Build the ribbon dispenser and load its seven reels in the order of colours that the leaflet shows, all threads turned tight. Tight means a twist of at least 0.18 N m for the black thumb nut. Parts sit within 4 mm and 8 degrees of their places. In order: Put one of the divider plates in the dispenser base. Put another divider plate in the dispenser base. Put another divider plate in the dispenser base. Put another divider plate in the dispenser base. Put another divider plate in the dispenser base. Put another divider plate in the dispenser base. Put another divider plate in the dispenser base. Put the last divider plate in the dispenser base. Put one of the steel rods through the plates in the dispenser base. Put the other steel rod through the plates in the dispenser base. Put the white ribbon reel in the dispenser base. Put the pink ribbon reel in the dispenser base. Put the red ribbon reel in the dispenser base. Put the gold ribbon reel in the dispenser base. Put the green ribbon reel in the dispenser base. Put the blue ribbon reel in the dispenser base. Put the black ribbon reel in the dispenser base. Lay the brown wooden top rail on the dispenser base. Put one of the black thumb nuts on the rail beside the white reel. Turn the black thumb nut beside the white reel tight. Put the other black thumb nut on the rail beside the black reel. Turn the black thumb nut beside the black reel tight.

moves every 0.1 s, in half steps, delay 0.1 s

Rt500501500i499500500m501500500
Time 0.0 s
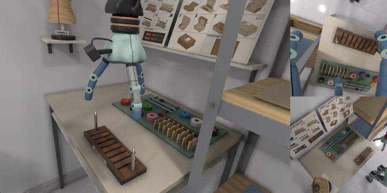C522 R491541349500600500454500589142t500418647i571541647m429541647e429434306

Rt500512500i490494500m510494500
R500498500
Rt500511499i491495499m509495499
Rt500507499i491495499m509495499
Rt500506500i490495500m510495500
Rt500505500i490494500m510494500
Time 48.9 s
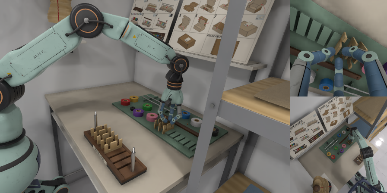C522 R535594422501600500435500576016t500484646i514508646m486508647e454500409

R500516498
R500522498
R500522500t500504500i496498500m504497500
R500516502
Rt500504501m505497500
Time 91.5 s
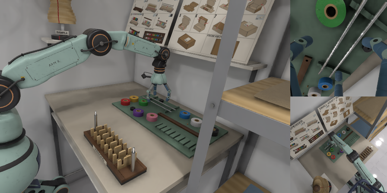C522 R526595488503600502576496565101t500438646i549529647m451528646e453519438

Rt500508500i490494500m511494500
Rt500509500i490494500m510494500
Rt500509500i490494500m510494500
Rt500509500i490494500m510494500
Rt500511500i490494500m510494500
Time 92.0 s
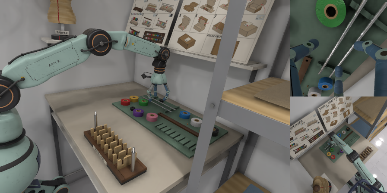C522 R526595488503600502576496565070t500450646i535520647m466520647e453519438

Rt500512500i490494500m510494500
Rt500512500i490494500m510494500
Rt500512500i490494500m509494500
Rt500512500i495497500m504497500
Rt500512500i495497500m504498500
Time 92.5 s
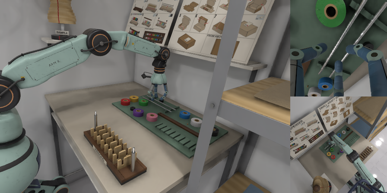C522 R526595488503600502576496565037t500468647i521512647m480511647e453519438

Rt500504500i498499499
Rt500502499i492496498m507496498
Rt500504500i499499500m501499500
Rt500504499i497498499m503498499
Rt500507498i495497497m505497497
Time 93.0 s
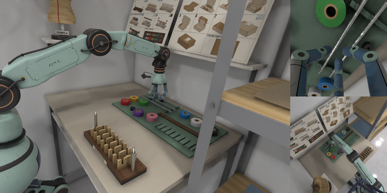C522 R526595488503600502576496565023t500477646i515509646m485509646e453519438

Rt500501500i501500500m500501500
Rt500502500i497498499m503498499
Rt500498501i503502501m497501501
R498508502t500500501i504502502m496502502
R496514502
R498510502500498502500m497502501
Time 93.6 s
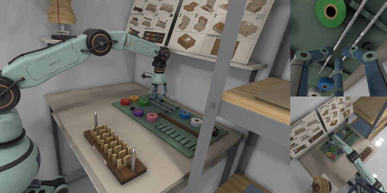C522 R526596488503600502576496565020t500480646i515508645m486508645e453519438

hold
R500502500500500500500
hold
hold
R500512500
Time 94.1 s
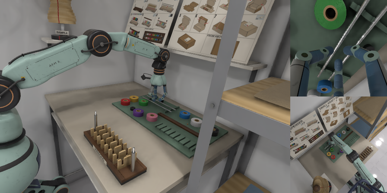C522 R525597488503600502576497565024t500480647i517510647m483510646e453519438

R502526500498500502500
R502534502496500504500
R502532502496500504500t500505500i495498500m504498500
R500518500
Rt500505500i495497500m504498500
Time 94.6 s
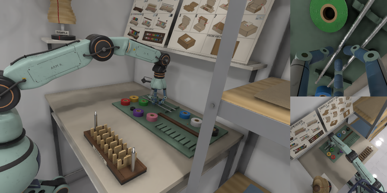C522 R526604489500600500576500565023t500481647i517509647m483510646e455525439

R500500500t500505500i495497500m504498500
Rt500505500i495497500m504498500
Rt500500499i495497500m504498500
Rt500500499i500499499m504497500
Rm505497500
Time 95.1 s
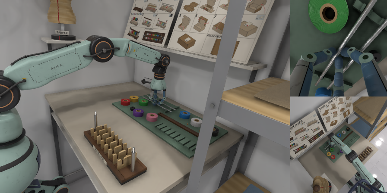C522 R526604488500600500576500565011t500486648i510507648m489507647e455525439

Rm505497500
Rm505496500
Rt500505498i495497497m505496496
Rt500513494i484491491m515490489
Rt500521489i476486483m523485480
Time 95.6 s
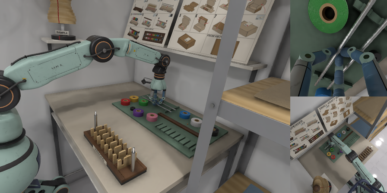C522 R526604488500600500576500565008t500484647i510506646m494505648e455525439

Rt500523487i476485481m524484479
R500496498
R498480496502500498500
R493462487504504496500t500522487
R480450455503516494500
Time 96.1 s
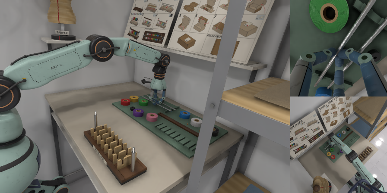C522 R525603488501600501576499565002t500486647i506504644m496504645e455523439

R466448425505532494500
R456450409507550489500
R454458407507562487500
R455466413505568486500
R457472419503568484500
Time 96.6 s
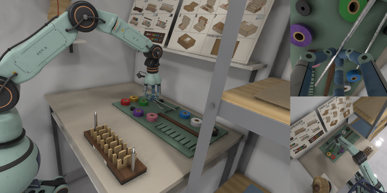C522 R517590470511599505593488534002t500486646i506504644m496504645e441494426

R462474425499568484500
R464476429497570484500
R466480433497570484500
R466482435495568484500
R467484437491568485500
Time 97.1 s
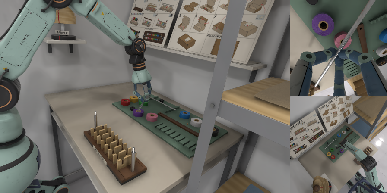C522 R507583449527596493592472471002t500486646i506504644m496504645e425479416

R467484439487570487500
R469484440487570489500
R471486440485572489500
R471488438483570491500
R471490438481570494500
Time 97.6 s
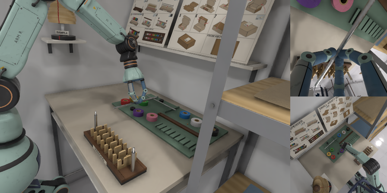C522 R498579431525591466553458426002t500486646i506504644m496504645e419476413

R471490436482572496500
R473492436480570498500
R473494436480570500500
R470496432480572502500
R468500428480570506500
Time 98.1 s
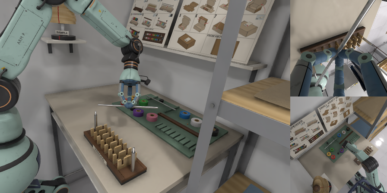C522 R490576413499582443497443418002t500486646i506504644m496504645e424478414

R467504422483568507500
R465514415483570509500
R465526413485566511500
R467548418487560511500
R474566432491548509500
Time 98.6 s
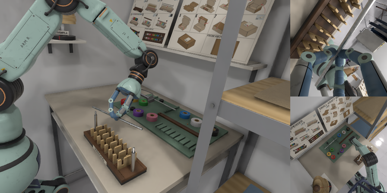C522 R479579391456572446455430444002t500486647i506504644m496504645e436484410

R485566459495526506500
R493552485
R498526498
hold
hold
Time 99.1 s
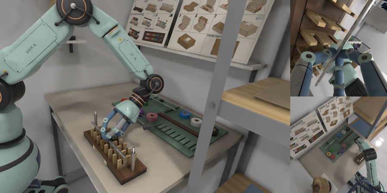C522 R475593382441567454448425459002t500486647i506504644m496504645e447492406

hold
R502512502500500498500
R504524500500502496500t500517491i482489488m518488486
R500520498t500506497i494496496m507496496
R496506494t500499500i501500500m499500500
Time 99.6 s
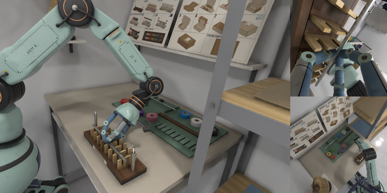C522 R475596381442568454446426459002t500486647i506504644m496504645e448493406

R494500495t500497500i503501500m497502500
R494500495t500500499i500500499m500500499
R494500497t500499499i501501499m499501499
R496500496t500496499i505503500m493504500
R496500496t500491500i510505502m488506501
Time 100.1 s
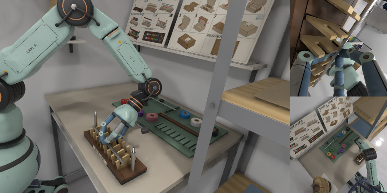C522 R473596380443568454446426459008t500482647i509505644m493505645e447492405

Rt500493500i508504502m490505501
R496500498t500491499i510505502m489505501
R496500498t500492499i508505501m492504501
R496498496t500492499i507504501m493503501
Rt500493499i507504500m493503500
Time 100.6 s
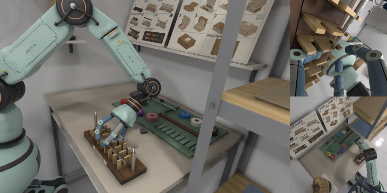C522 R472596380443568454446426459038t500467646i521512646m479513647e447492405

R498500498
R498502498
R500502500t500501500
R504502504t500503500
R509502507t500504500
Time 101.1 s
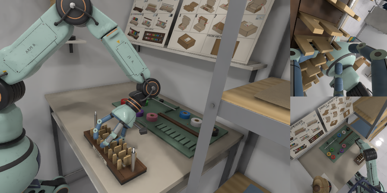C522 R472596379443568454446426459051t500462646i527515646m473515646e447491405

R511496507t500504500
R506480505t500505501
R507462509i495497500m505498500
R517450533502500496500t500510501i490495500m510495500
R529448560505500494500t500512500i491495500
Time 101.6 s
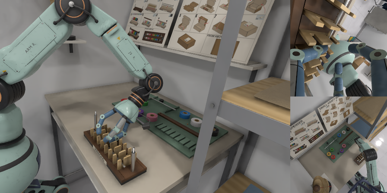C522 R475591382443568454446427459044t500468647i525514646m475515646e446491406

R539460587513500485500t500511500i496498500m504497500
R547478603518500478500t500506500i497498500m503498500
R551488612524498472500t500502499i496497499m504497499
R554494616527498468500t500505497i490494496m510495496
R552500614529498463500t500501500i500500501m500500501
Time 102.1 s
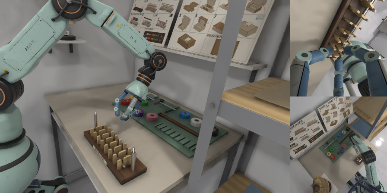C522 R487584408458584465434445448022t500480646i516509646m484509646e441488411

R554504614533498461500t500499501i502502501m498501501
R551506610535500461500i505503502
R551508610535500459500
R553512612535498457500m499501500
R551514610535498459500
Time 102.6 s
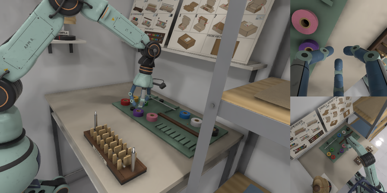C522 R502585439491599491423488437023t500480647i517510647m483509647e435485415

R551516612535498459500
R553518612533498461500
R555522612531498465500
R555524610529500467500
R555528608526500472500
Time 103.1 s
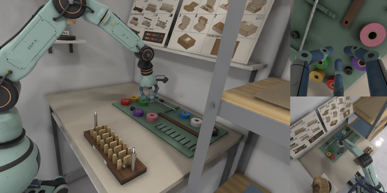C522 R517590470524595520427531439024t500480647i517510647m483510646e435487420

R550532600520498478500
R542536577513500485500
R530534548505500494500
R514520521
R504508506
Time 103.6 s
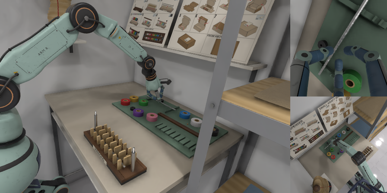C522 R528598491535588530433547443024t500480647i517510647m483510646e442498429

R500502500
hold
hold
hold
R506514503
R511526507
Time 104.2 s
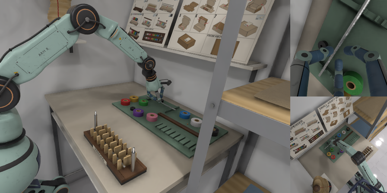C522 R528598491536588531433547443024t500480647i517510647m483510646e443499430

R513532509
R511528509t500505500i496497500m504497500
R506516505
Rt500505500i495497500
Rt500505500i495497500m504498500
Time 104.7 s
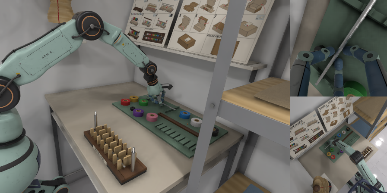C522 R531605493536588531433547443018t500483647i515508647m485508647e446504432

Rt500505500i495497500m504498500
Rt500500499i499500500m505497500
Rt500499499i500500499m505497499
Rm505496499
Rm505496500
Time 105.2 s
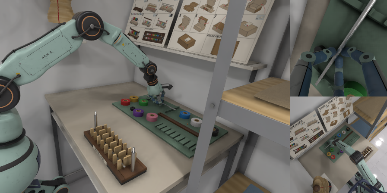C522 R531605493536588531433547443011t500485647i512507647m490507647e446504432

R500500500m505496500
Rt500501499i499499499m502498498
Rt500509496i489493494m511492491
Rt500517491i480488486m520487483
Rt500522487i475485481m525484478
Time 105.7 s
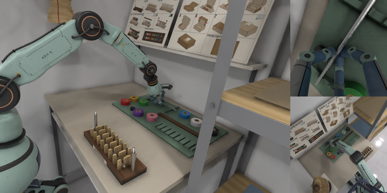C522 R531605493536588531433547443007t500485646i510506645m495505646e446504432

R500496498i478487483m523484480
R496482494t500521488
R491468485498500500500
R474464454494500504500
R462464423489500511500
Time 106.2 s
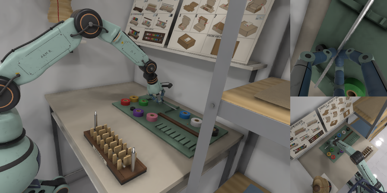C522 R530602491536588530433547443002t500487645i506504643m496504645e444501431

R454470405484500519500
R452474400478502526500
R453478397475502532500
R453480396471502535500
R453482396469502537500
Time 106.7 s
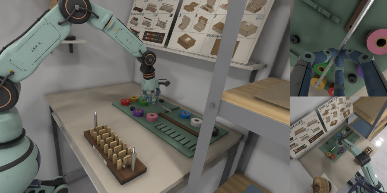C522 R518594467519597516426525438002t500487645i506504643m496505645e438490422

R455484395467502539500
R457486395465502541500
R455488395465500543500
R455488395465500543500
R455492393465502543500
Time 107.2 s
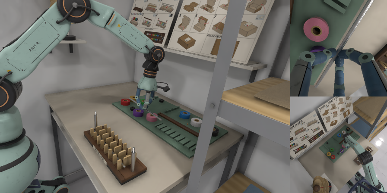C522 R505590438485598488424481438002t500487645i506504643m496504645e441490417

R457494395467502539500
R455496391467502539500
R453498394471502535500
R453502394475502532500
R455506395478500526500
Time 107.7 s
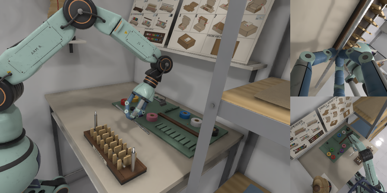C522 R492588409453580463437440451002t500487646i506504643m496504645e447494413

R458514403484500519500
R470522434491500511500
R485528465
R495520488
hold
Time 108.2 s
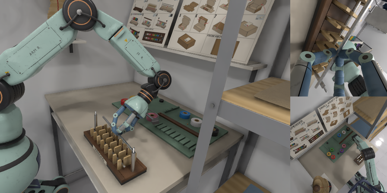C522 R482592388442568455447426458002t500487646i506504643m496504645e450495408

hold
hold
R498514500496496498500
R496526500492492495500t500516491i484490488m518488486
R494518499t500505498i494497497m506496496
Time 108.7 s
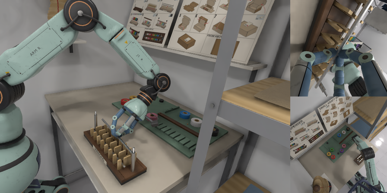C522 R482594387443567453447426459002t500487646i506504643m496504645e451496408

R494506497498498498500t500499500i501500500m499500500
R494500495t500497500i503502500m497502500
R492500495t500501500i500500499m500500499
R494500495t500500499i501501499m499501499
R496500496t500495499i505503500m493504500
